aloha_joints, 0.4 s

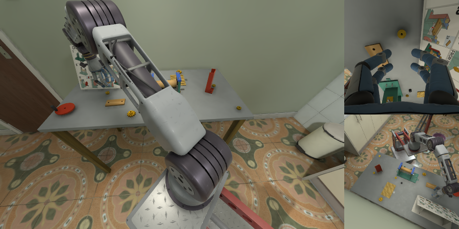R joints 7 52 55 -7 79 48, 1007 -121 93, -12 -11 -99, 60 -80 2, 42, tips 19 -29 146, 18 29 146, -18 29 147, -18 -29 147. Torso joints 308. Base. Head -51 47. Camera 292 128 480, 43 -53 -73, -78 -62 0
[0.127, 0.916, 0.959, -0.129, 1.376, 0.840, 0.33, 0.019, -0.029, 0.146, 0.018, 0.029, 0.146, -0.018, 0.029, 0.147, -0.018, -0.029, 0.147, 0.308, 0.000, 0.000, 0.000, -0.898, 0.817]

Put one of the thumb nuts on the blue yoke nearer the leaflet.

[0.110, 1.021, 0.881, -0.134, 1.356, 0.755, 0.34, 0.019, -0.029, 0.146, 0.018, 0.029, 0.146, -0.018, 0.029, 0.147, -0.018, -0.029, 0.146, 0.308, 0.000, 0.000, 0.000, -0.895, 0.817]
